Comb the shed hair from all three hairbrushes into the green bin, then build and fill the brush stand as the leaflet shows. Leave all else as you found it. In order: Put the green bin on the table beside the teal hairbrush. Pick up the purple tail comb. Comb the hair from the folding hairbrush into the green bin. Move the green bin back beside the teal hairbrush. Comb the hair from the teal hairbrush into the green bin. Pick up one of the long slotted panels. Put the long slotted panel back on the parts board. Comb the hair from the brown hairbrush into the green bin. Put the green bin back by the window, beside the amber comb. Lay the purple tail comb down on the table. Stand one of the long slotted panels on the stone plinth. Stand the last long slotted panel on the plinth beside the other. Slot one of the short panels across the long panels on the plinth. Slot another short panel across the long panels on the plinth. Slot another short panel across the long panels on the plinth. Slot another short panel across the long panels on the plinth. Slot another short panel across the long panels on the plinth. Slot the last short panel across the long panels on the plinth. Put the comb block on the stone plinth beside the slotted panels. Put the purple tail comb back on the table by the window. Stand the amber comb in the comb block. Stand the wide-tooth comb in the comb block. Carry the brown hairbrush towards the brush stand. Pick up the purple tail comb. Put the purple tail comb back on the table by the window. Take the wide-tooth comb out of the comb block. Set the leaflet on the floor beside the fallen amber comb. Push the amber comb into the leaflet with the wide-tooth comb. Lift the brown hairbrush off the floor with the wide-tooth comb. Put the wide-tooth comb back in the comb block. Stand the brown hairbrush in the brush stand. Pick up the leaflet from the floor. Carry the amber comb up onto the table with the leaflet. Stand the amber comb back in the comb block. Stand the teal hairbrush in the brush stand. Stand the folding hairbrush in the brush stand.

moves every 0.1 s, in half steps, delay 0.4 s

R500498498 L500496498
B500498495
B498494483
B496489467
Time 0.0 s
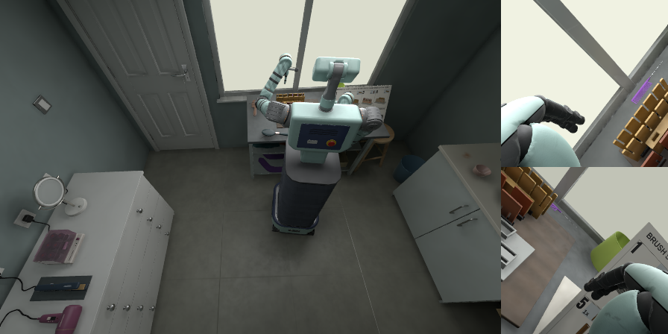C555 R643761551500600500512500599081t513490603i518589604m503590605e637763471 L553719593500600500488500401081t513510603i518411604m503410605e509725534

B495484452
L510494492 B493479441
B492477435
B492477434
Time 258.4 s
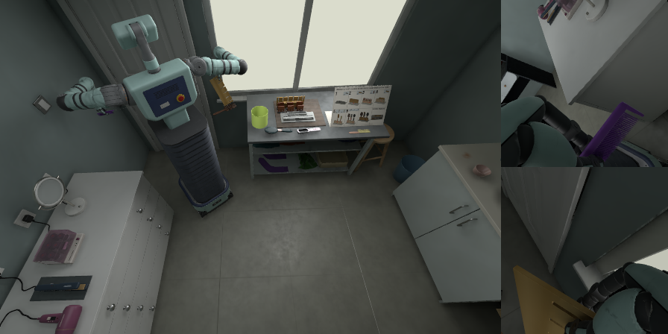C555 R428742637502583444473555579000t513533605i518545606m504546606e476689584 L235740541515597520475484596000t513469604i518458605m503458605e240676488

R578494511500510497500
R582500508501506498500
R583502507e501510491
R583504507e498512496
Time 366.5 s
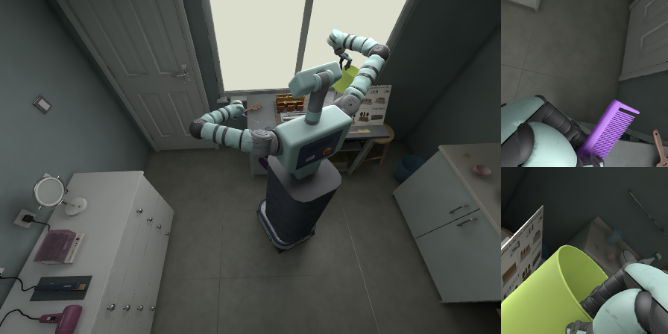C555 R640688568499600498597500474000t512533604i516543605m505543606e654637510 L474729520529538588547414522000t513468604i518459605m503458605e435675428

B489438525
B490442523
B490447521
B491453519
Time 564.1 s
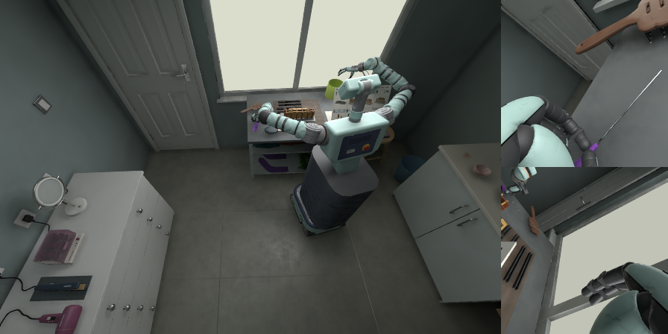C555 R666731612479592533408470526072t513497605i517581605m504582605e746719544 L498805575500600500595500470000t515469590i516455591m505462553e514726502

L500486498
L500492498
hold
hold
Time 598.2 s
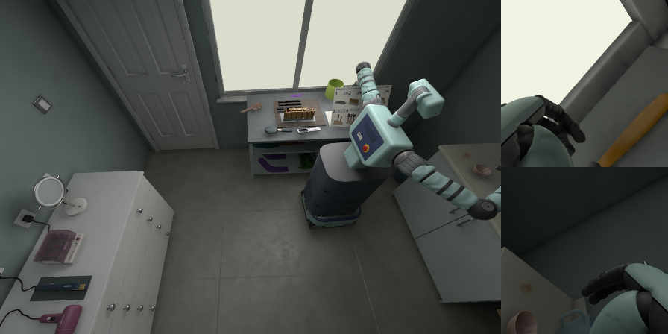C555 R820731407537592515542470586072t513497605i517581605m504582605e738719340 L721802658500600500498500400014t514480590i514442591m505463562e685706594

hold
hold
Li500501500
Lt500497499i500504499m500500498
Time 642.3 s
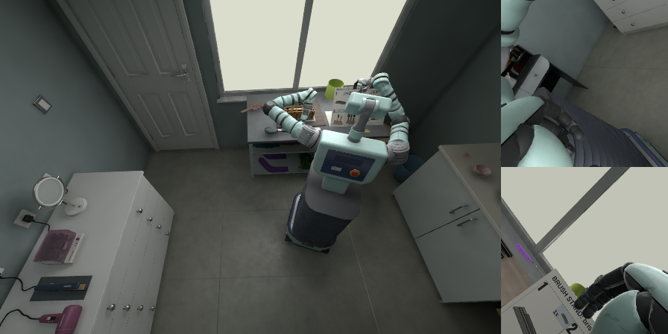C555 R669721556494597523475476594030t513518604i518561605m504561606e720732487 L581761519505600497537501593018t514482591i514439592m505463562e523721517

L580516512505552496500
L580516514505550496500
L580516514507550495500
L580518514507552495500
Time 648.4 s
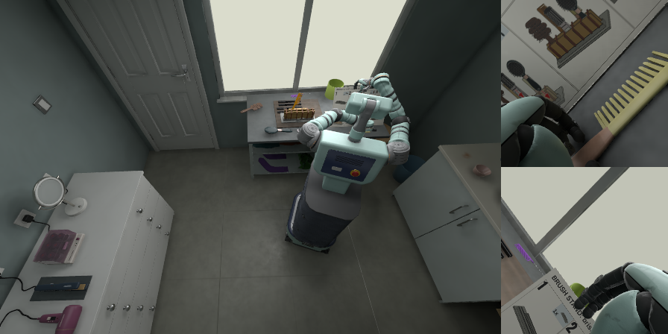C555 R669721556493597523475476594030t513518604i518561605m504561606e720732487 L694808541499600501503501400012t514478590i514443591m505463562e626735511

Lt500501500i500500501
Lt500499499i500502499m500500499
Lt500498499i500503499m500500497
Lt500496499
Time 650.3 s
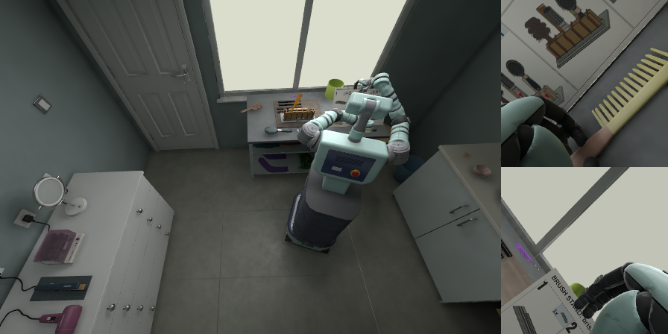C555 R669721556493597523475476594030t513518604i518561605m504561606e720732487 L694808541499600500503500400006t514475590i515449591m505463556e626735511

L497476497
L497474499
L497470499
L497468499
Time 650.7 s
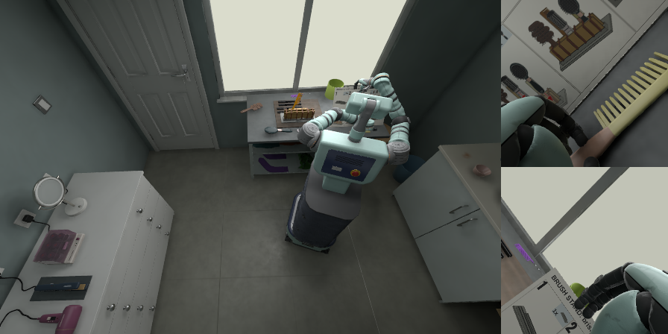C555 R670721556493597523475476594030t513518604i518561605m504561606e720732487 L694807541499600500503500400006t514475590i516449591m505463556e626734512

L497466499
L497466499
L497470499
L497472499
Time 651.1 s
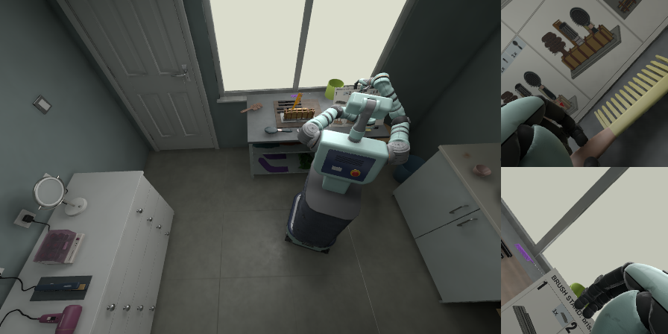C555 R670721556493597523475476594030t513518604i518561605m504561606e720732487 L694801541499600500503500400006t514475590i516449591m505463556e625730513

L497480499
L497486499
Lt501497499i500503499m500500501
hold
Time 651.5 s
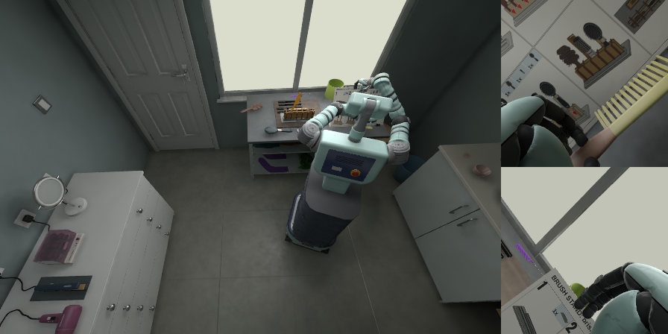C555 R670721556493597523475476594030t513518604i518561605m504561606e720732487 L694795541499600500503500400006t514475590i516449591m505463556e625725514

L497496497
hold
L496496500
R499498496504496500500 L490492502500502500500
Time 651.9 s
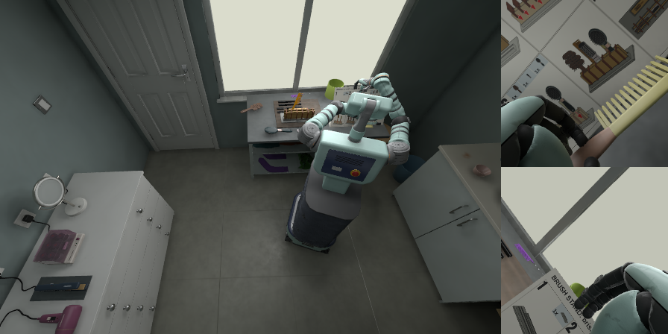C555 R670721556493597523475476594030t513518604i518561605m504561606e720732487 L694793541499600500503500400006t514475590i515449591m505463556e625723515

R502500495510490503500 L482488505499506498500
R506502493517484506500 L471480509498512494500
R510506492524478508500 L461472510496518491500e435484548
R513512489530476512500 L452466514496522489500
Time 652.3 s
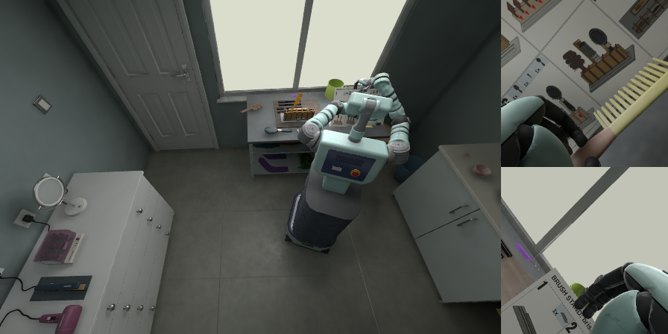C555 R670721556493597523475476594030t513518604i518561605m504561606e720732487 L694793541499600500502500400006t515475591i515449591m505463556e624723515

R517518483534476517500 L444464517498524488500
R525524476536478521500 L444462517498526488500
R531530469535482525500 L445460519496526489500
R534534466537486531500e483616423 L450458521497526493500
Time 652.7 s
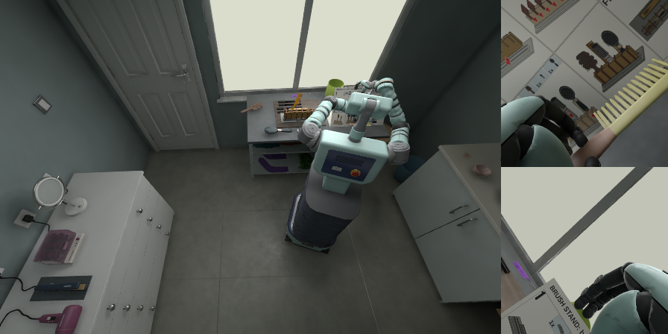C555 R671723555484592536464460585030t513518604i518561605m504561606e723741484 L688788543504600499492499400006t515475591i515449591m505463556e615719522

R535538463538488533500e469614418 L459456526500528494500
R536542460536490533500e462600416 L467452532503528497500
R536542460536490533500e456586418 L472448534504528499500
R534544459537490531500e444574427 L477448535506526500500t501496498
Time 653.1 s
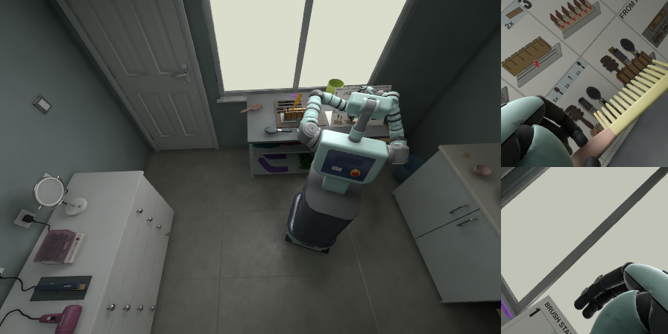C555 R677728550463575555462434564030t513518604i518561605m504561606e726762471 L676781547512599495472499404006t515475591i515449591m505463556e595714531

R527550460537490529500e432564438 L478450532506526500500t501495498i501504499m500499499
R517556455537490524500e426552445 L473452525504528500500
R509560451538490520500e436540450 L467454515502528499500t501494498i501505498m500500498
R502554454532490516500e454526458 L464458501501524497500
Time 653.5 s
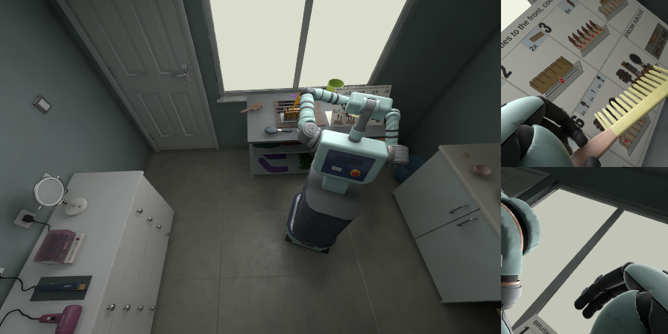C555 R685736542444545569477411540030t513518604i518561605m504561606e718784453 L670770554513599495453502412006t515475591i515449591m505463556e581710534

R496544461525492510500e472516470 L465466492499520498500t500494497m500500498
R494528474517494504500e481508484 L473476491497516499500
R495514487510496503500e490504495 L482486492497510499500
R498504494e496500501 L492492495
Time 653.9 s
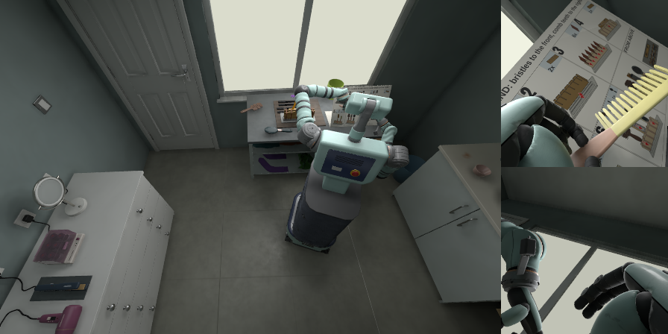C555 R689748533434515573491401513030t513518604i518561605m504561606e704796439 L664761559513599496436505424006t515475591i515449592m505463555e571706534

L497496497
hold
hold
hold
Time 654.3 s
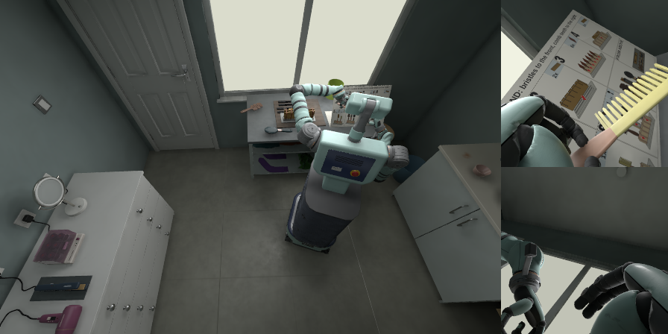C555 R688754528432505573494400501030t513518604i518561605m504561606e699798434 L659757558513599494428505431006t515475591i515449591m505463553e563704533

hold
R497496499 L501498497
R496496500
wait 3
R496502506503498501500
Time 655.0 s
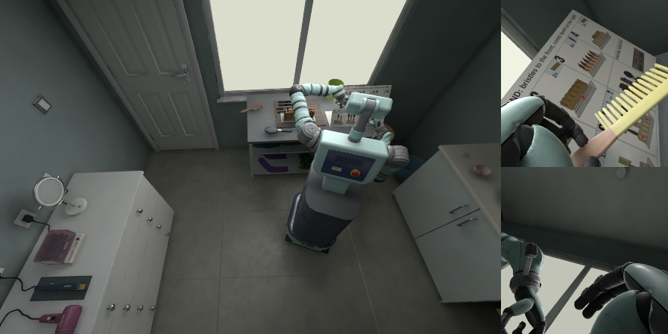C555 R688753528431505572494400501030t513518604i518561605m504561606e699798434 L659757558513599494428505430006t515475591i515449591m505463553e563704533

R490506514506496504500
R483510522508496505500
R477512528511496506500
R475506531508496503500
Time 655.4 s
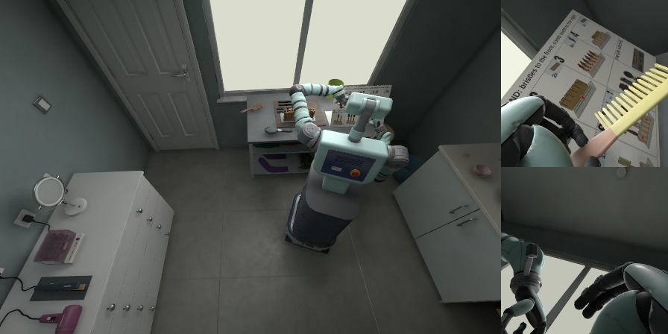C555 R688754529431505572494400501030t513518604i518561605m504561606e699798434 L659757557513599494428505430006t515475591i515449591m505463553e563704533

R475500529503498501500
R472498523
R476496520500500500500
R483496513
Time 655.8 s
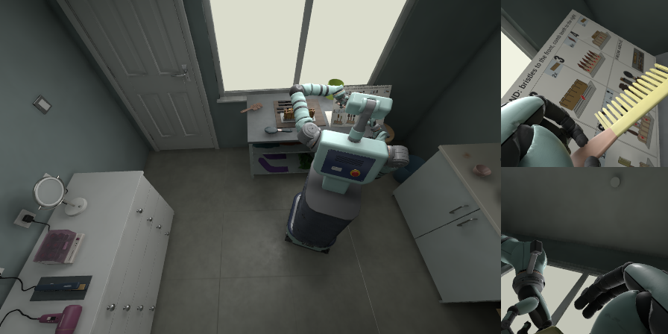C555 R684756534429497570499400494030t513518604i518561605m504561606e695798440 L659757558513599494428505430006t515475591i515449591m505463553e563704533

R488498509
hold
hold
hold
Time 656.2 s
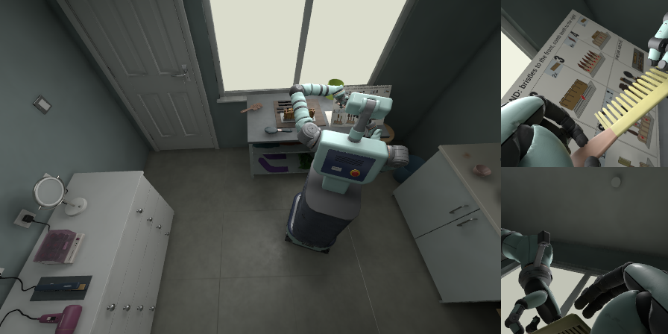C555 R679756540428496569499400493030t513518604i518561605m504561606e691796445 L659757558513599494428505430006t515475591i515449591m505463553e563704533

hold
hold
R501496497
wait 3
Rt500505500i500495500m500494500
hold
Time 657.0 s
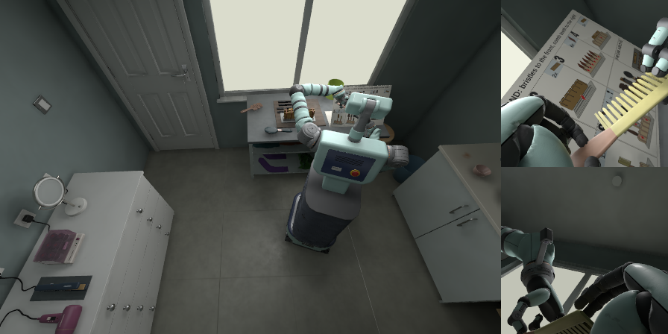C555 R678756541428496569499400494030t513518604i518561605m504561606e691796446 L659757558513599494428505430006t515475591i515449591m505463553e563704533

Rt500505500i500495500m500494500
Rt500505500i500494500m499494500
Ri500495500m499494500
Rt500504500i500494500m500494500
Rt500504500i500494500m500494500
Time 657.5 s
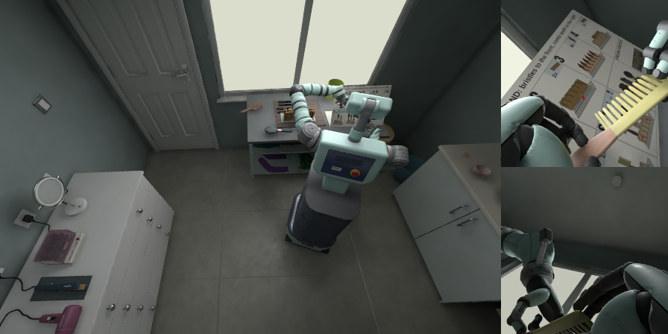C555 R678756541428496569499400494022t513522605i518557605m504556606e691796446 L659757558513599494428505430006t515475591i515449591m505463553e563704533

Rt500505500i500494500m500494500
Rt500505500i500494500m500494500
Rt500505500i500494499m500495499
Rt500501499i500497499m500498499
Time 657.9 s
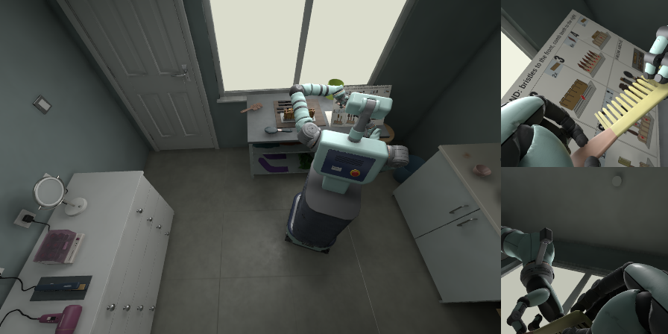C555 R678756541428496569499400494010t513527605i518550606m503549606e691796446 L659757558513599494428505430006t515475591i515449591m505463553e563704533

Rt500506498i500497498m500497498
Rt501510496i500495498m501497498
Rt501512496i499494498m501496498
hold
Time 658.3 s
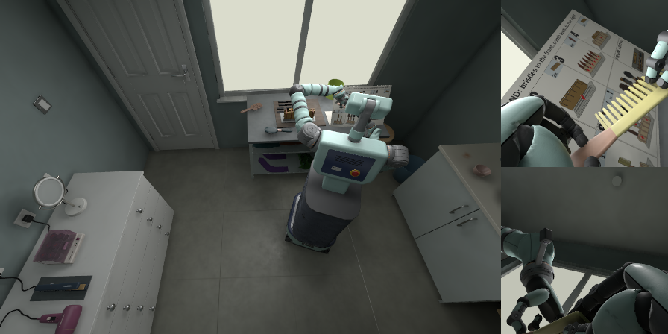C555 R678756541428496569499400494001t513530605i518544606m503544606e691796446 L659757558513599494428505430006t515475591i515449591m505463553e563704533

Rm500495498
Ri500494497
hold
hold
Lt500497499i500503499
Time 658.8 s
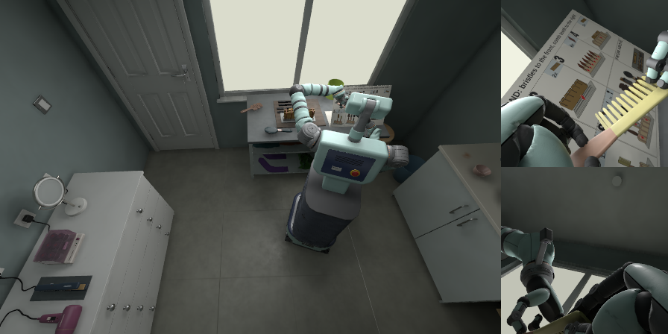C555 R678756541428496569499400494000t513531604i517544605m504544606e691796446 L659757558513599494428505430006t515475590i515449591m505463553e563704533

Lt500499500i500501500
Lt500501500i500499500
Lt500502500i500498500
Lt500503500i500497500
Lt500503500i500497500
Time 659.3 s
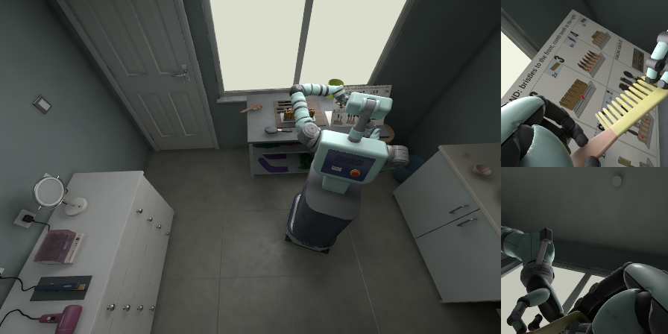C555 R678756541428496569499400494000t513531604i518544605m503544606e691796446 L659757558513599494428505430006t515475591i515449592m505463553e563704533

Lt499508500i499491500m500501504
Lt499508501i499490500m500500505
Lt499506500m500500505
Lm500500505
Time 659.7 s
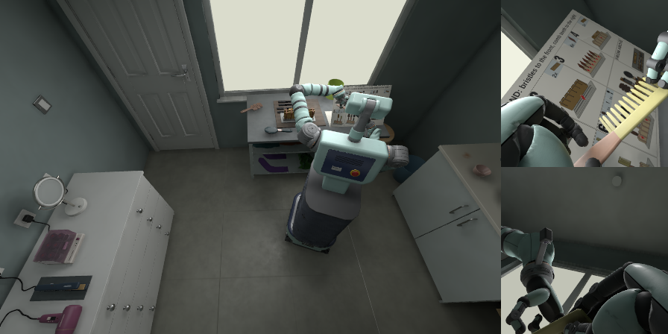C555 R678756541428496569499400494000t513531604i518544605m503543606e691796446 L659757558513599494428505430009t515477591i515447592m505463553e563704533

hold
Li499500500m500500503
hold
hold
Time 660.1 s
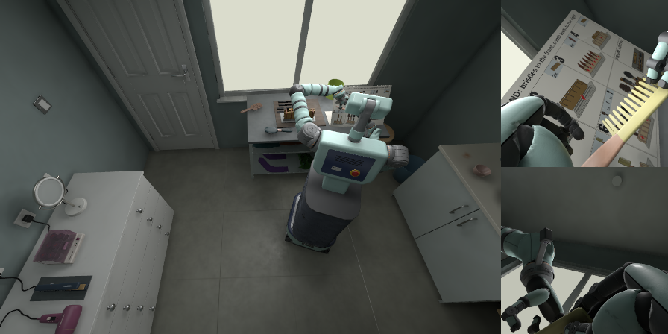C555 R678756541428496569499400494000t513531604i518544605m503543606e691796446 L659757558513599494428505430022t514485591i514437592m505463558e563704533

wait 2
L499494496
L499490496
L497478499
L496464500
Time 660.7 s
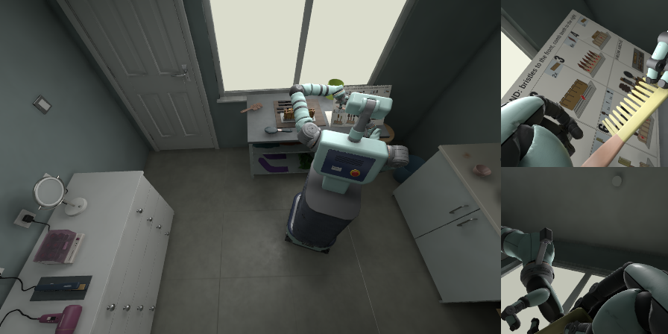C555 R678756541428496569499400494000t513531604i518544605m503543606e691796446 L659757558513599494428505430023t514486591i513436592m505463562e563704533

L494454500
L494446500
L494450500
L494462500
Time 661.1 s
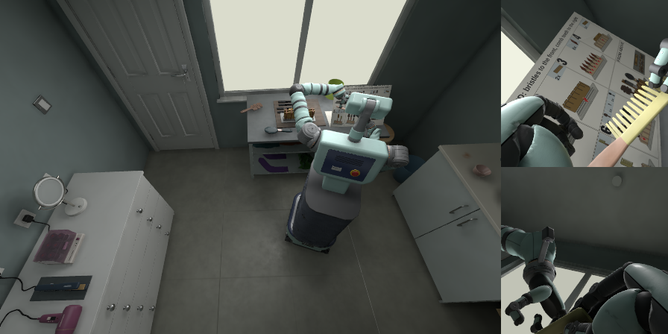C555 R678756541428496569499400494000t513531604i518544605m503543606e691796446 L658754558513599494428505430023t514486591i513436592m505463562e563703532

L496476500
L499488498
hold
hold
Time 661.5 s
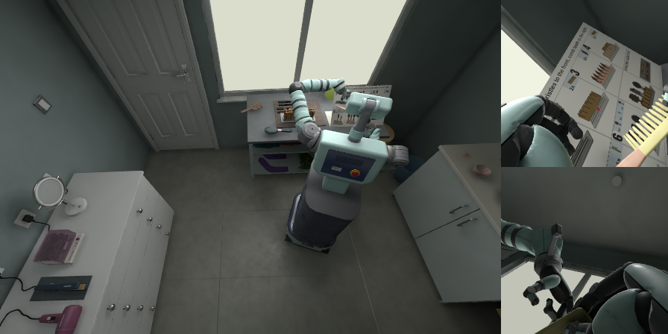C555 R678756541428496569499400494000t513531604i518544605m503543606e691796446 L657745558513599494428505430023t514486591i513436592m505463562e561698531

hold
L487496499502500495500
L470496501503498492500
L448496503503494486500
L427494506507490478500
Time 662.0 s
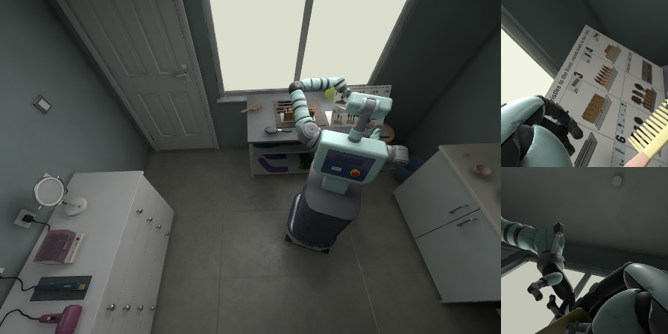C555 R678756541428496569499400494000t513531604i518544605m503543606e691796446 L657742558513599494428505430023t514486591i513436592m505463562e561697530

L409494509507488474500
L401494510508488471500
L409496507509488473500
L423496506506490476500
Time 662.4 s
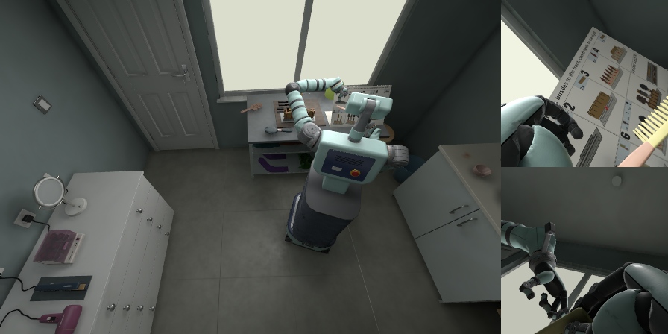C555 R678756541428496569499400494000t513531604i518544605m503543606e691796446 L651741559520598496430511429023t514486591i513436592m505463562e553698529

L446496504504492483500
L467498502503494490500
Rt502511496i499494498m500495497 L485498499500498496500
hold
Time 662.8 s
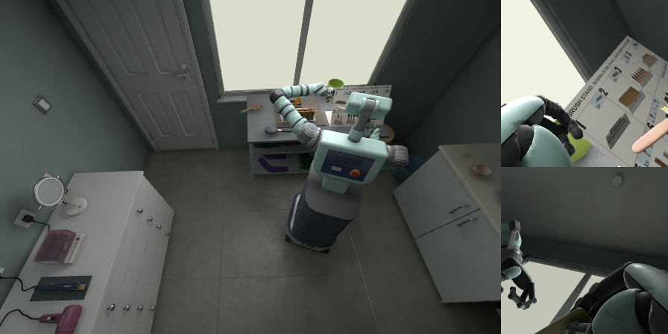C555 R678756541428496569499400494000t513531604i518544605m503543606e691796446 L631740562539592506442530425023t514486591i513436592m505463562e529703519

hold
hold
hold
hold
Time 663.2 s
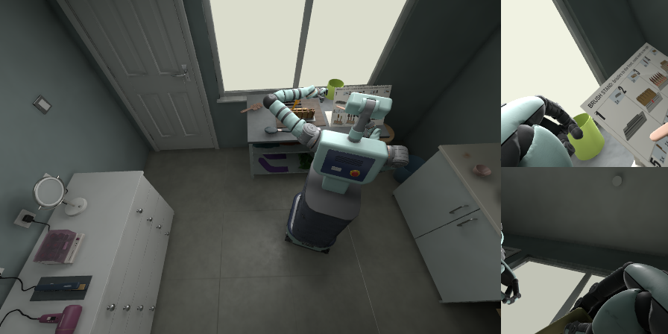C555 R678756541428496569499400494000t513532604i518544605m503543606e691796446 L623740563548587509448537423023t514486591i513436592m505463562e521705513

hold
Rt500509497i499492497
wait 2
B499503500
B498512500
B496525501
B494537502
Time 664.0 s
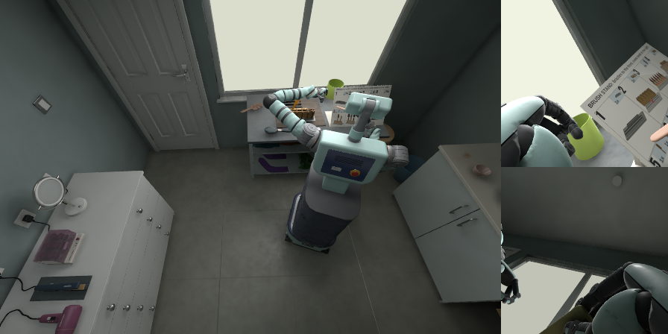C555 R678756541428496569499400494000t514532604i517545606m503542605e691796446 L623740563547588509448536423023t514486591i513436592m505463562e521705513

L485498501 B492547503
B490554503
B489559503
B489561503
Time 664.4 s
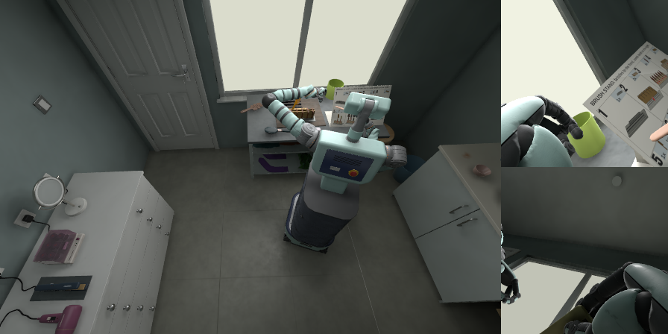C555 R674756541428496569500400493000t514532604i517545606m503542605e685796447 L619740563547588509447536423023t514486591i513436592m505463562e516705513

B490559503
B490555503
B491548503
Rt499510497m501496498 B493538502
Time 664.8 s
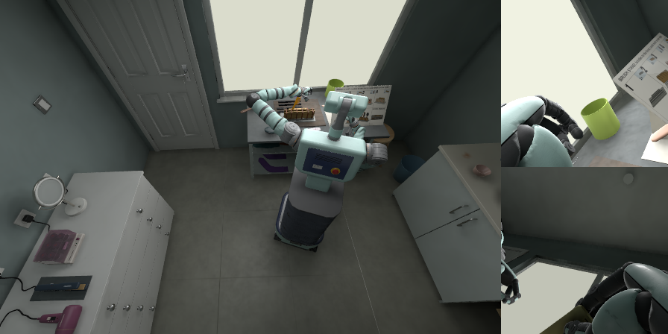C555 R648756546427496569499400494000t514532604i517545606m503542605e662796451 L593740567547588510448536422023t514486591i513436592m505463562e492705516

B496527501
B498514501
hold
hold
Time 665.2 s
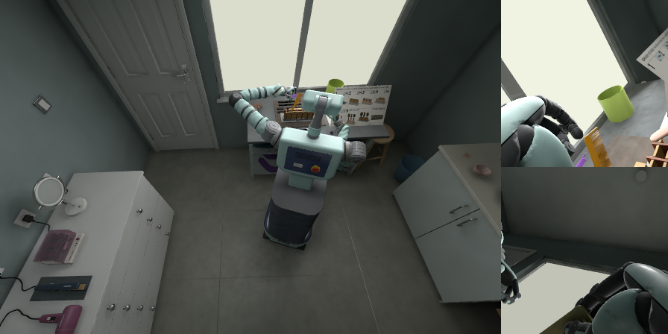C555 R622756550427497568499400494000t514532604i517545606m503542605e638796455 L566740571547587510449536422023t514486591i513436592m505463562e467705519

hold
hold
hold
hold
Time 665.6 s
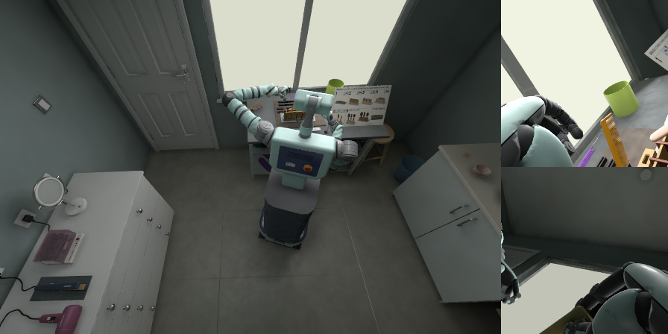C555 R614756551427496568499400494000t513532604i517545606m504543605e630796457 L559740572547588510449536422023t514486591i513436592m505463562e459705520

hold
hold
hold
R499496498
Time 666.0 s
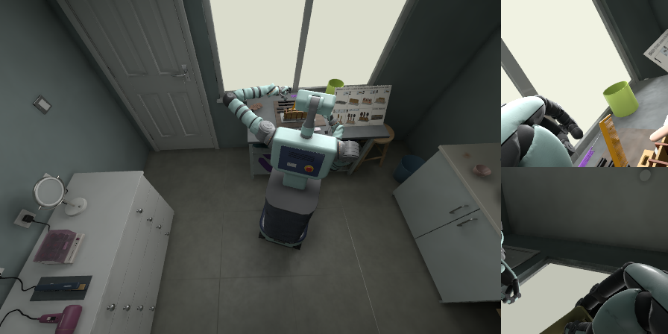C555 R615756551427496568499400494000t513532604i517545606m504543605e630796457 L559740572547588510449536422023t514486591i513436592m505463562e459705519

R499492503494502496500
R500486511487506492500
R500478519475510490500e540494499
R499468528467514484500
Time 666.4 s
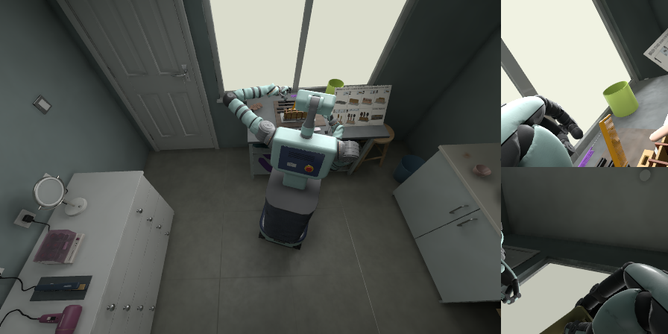C555 R615756551427496568499400494000t513532604i517545606m504543605e630796457 L560740572547588510449536422023t514486591i513436592m505463562e459705519

R499464534458518479500
R498462537456520477500
R498458537456520477500e610434541
R497456539455520476500e576426560
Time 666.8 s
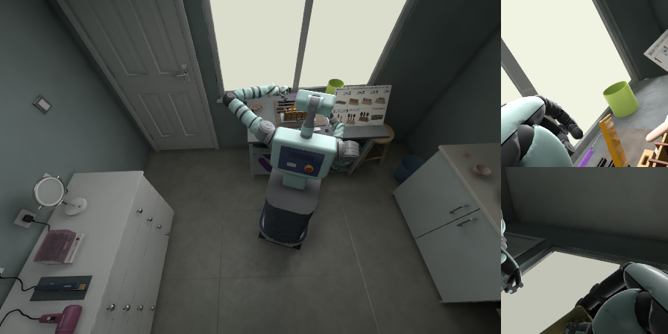C555 R615754554429508570494400505000t513532604i517545606m504543605e635795456 L560740572547588510449536422023t514486591i513436592m505463562e459705519

R498456541455522476500e535430575
R498454543454522478500
R498456543453522476500
R497458546453522476500
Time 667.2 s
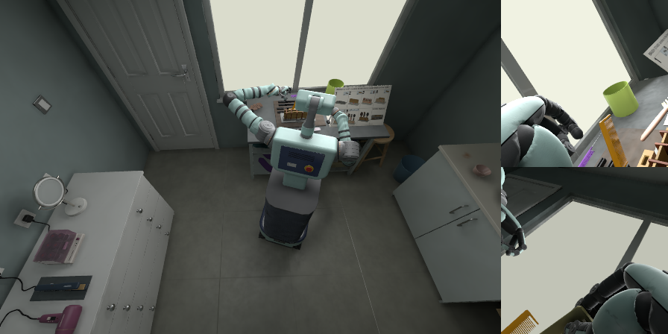C555 R614749561441538571481408533000t513532604i517545606m504543605e656786461 L560740572547588510449536422023t514486591i513436592m505463562e459705519

R497460546453522476500
R493462545455522476500
R479470548458524477500t499510496m500497498
R465482551463524479500
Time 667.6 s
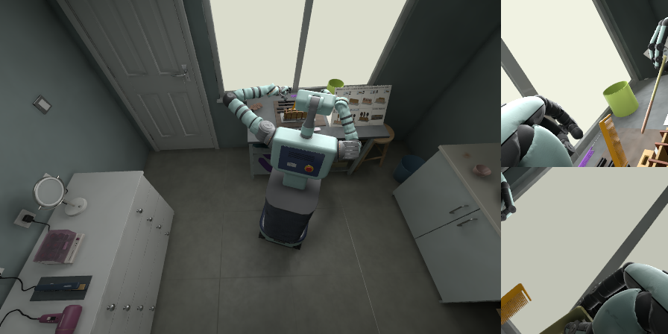C555 R614740572462573558474432569000t513532604i517545606m504543605e661769479 L560740572547588510449536422023t514486591i513436592m505463562e459705519

R450500550471524483500
R442514546478524485500
R451528536485518488500
R466536523491512493500
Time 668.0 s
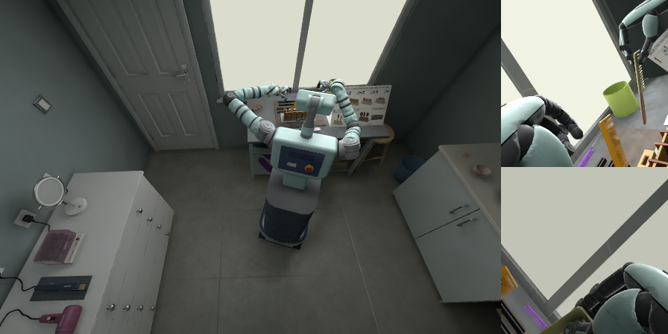C555 R612735582484593534478463590000t513532604i517545605m503543605e656746496 L560740572547588510449536422023t514486591i513436592m505463562e459705519

R483540510
R496540499499502498500
R501530496
R501518496
